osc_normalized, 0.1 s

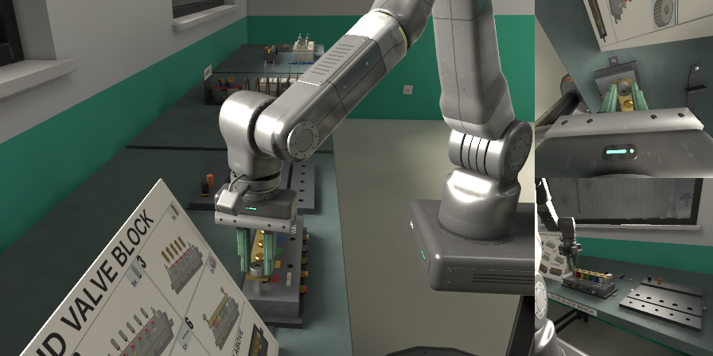R 488 314 919, 0 0 -100, 99 -17 0, 25. Base. Camera 413 902 1316, 9 -91 -40, -100 -9 -1

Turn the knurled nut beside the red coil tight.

[0.000, 0.000, 0.000, 0.000, 0.000, -0.053, 0.28, 0.000, 0.000, 0.000]
